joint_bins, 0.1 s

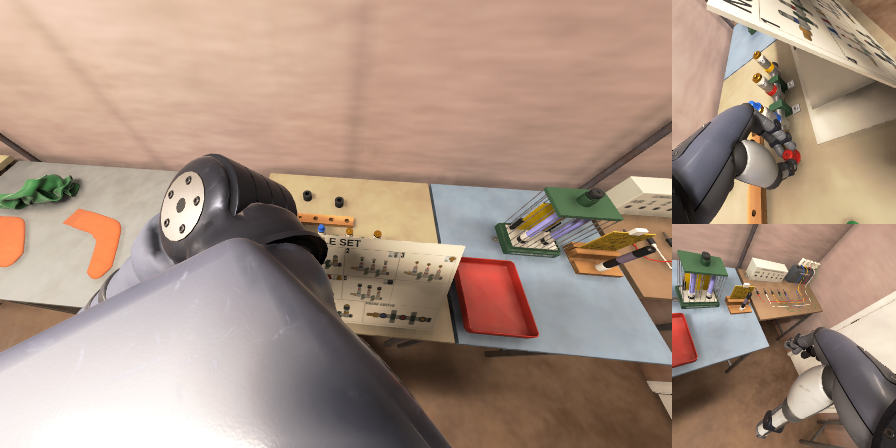R joints -2 119 21 113 104 -62 35, 475 -354 537, 0 0 -100, 100 0 0, 96, tips 15 -12 123, 21 106 124, 4 106 125, -13 107 122, -28 104 102. L joints -57 8 51 124 78 -68 -68, 141 413 113, 0 0 -100, -90 44 0, 9, tips 15 -33 124, 24 -57 126, 6 -57 125, -10 -41 59, -22 -41 53. Torso joints 887. Base. Head 57 58. Camera 88 57 734, 29 44 -85, 83 -55 0

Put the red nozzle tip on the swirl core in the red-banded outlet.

128 128 128 128 128 128 128 255 128 128 128 128 128 128 128 128 128 128 128 128 128 128 128 138 137 129 135 127 111 135 0 128 128 128 128 128 128 128 128 128 128 128 128 128 128 128 128 128 128 128 128 128
